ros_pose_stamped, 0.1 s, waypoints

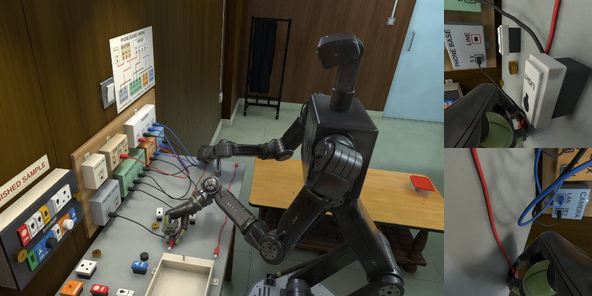R 506 -328 13, -1 -74 -68, 100 0 -1, 3, tips 15 33 125, 16 58 126, 6 43 74, -10 40 66, -21 39 59. L 507 224 14, 0 75 -66, -100 0 -1, 1, tips 15 -35 125, 16 -59 126, 6 -44 72, -10 -40 64, -21 -39 58. Base. Camera 241 997 794, 13 -88 -46, -98 -17 5
right_pose: {position: {x: 0.5059, y: -0.3281, z: 0.0131}, orientation: {x: 0.647, y: 0.648, z: -0.288, w: 0.281}}
right_gripper: {position: 0.0031}
right_thumb: {thumb_x: 0.0150, thumb_y: 0.0326, thumb_z: 0.1247}
right_index: {index_x: 0.0157, index_y: 0.0581, index_z: 0.1259}
right_middle: {middle_x: 0.0062, middle_y: 0.0432, middle_z: 0.0742}
right_ring: {ring_x: -0.0099, ring_y: 0.0400, ring_z: 0.0659}
right_little: {little_x: -0.0209, little_y: 0.0394, little_z: 0.0591}
left_pose: {position: {x: 0.5070, y: 0.2241, z: 0.0137}, orientation: {x: -0.646, y: 0.643, z: 0.289, w: 0.294}}
left_gripper: {position: 0.0011}
left_thumb: {thumb_x: 0.0150, thumb_y: -0.0351, thumb_z: 0.1246}
left_index: {index_x: 0.0158, index_y: -0.0589, index_z: 0.1259}
left_middle: {middle_x: 0.0063, middle_y: -0.0436, middle_z: 0.0721}
left_ring: {ring_x: -0.0097, ring_y: -0.0402, ring_z: 0.0639}
left_little: {little_x: -0.0210, little_y: -0.0393, little_z: 0.0578}
base: {forward: 0.0000, left: 0.0000, turn_left: 0.000}

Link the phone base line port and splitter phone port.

right_pose: {position: {x: 0.5057, y: -0.3284, z: 0.0124}, orientation: {x: 0.641, y: 0.653, z: -0.287, w: 0.282}}
right_gripper: {position: 0.0000}
right_thumb: {thumb_x: 0.0160, thumb_y: 0.0406, thumb_z: 0.1217}
right_index: {index_x: 0.0167, index_y: 0.0511, index_z: 0.1229}
right_middle: {middle_x: 0.0062, middle_y: 0.0431, middle_z: 0.0715}
right_ring: {ring_x: -0.0099, ring_y: 0.0398, ring_z: 0.0633}
right_little: {little_x: -0.0209, little_y: 0.0394, little_z: 0.0563}
left_pose: {position: {x: 0.5070, y: 0.2239, z: 0.0136}, orientation: {x: -0.642, y: 0.647, z: 0.290, w: 0.293}}
left_gripper: {position: 0.0000}
left_thumb: {thumb_x: 0.0161, thumb_y: -0.0516, thumb_z: 0.1191}
left_index: {index_x: 0.0185, index_y: -0.0421, index_z: 0.1202}
left_middle: {middle_x: 0.0063, middle_y: -0.0436, middle_z: 0.0691}
left_ring: {ring_x: -0.0097, ring_y: -0.0402, ring_z: 0.0609}
left_little: {little_x: -0.0204, little_y: -0.0397, little_z: 0.0560}
base: {forward: 0.0002, left: -0.0009, turn_left: 0.000}
